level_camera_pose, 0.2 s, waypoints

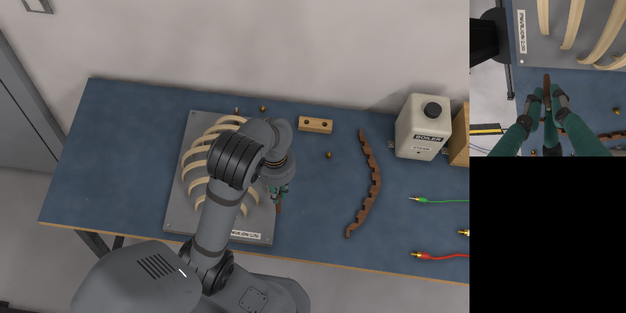R 114 1238 534, 11 99 -6, -59 12 80, 15. Base. Camera 1400, 0 88 47, 100 0 0
R528809384511599494441512580015 B500500500

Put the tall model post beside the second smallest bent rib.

R516808378513599493439513578000
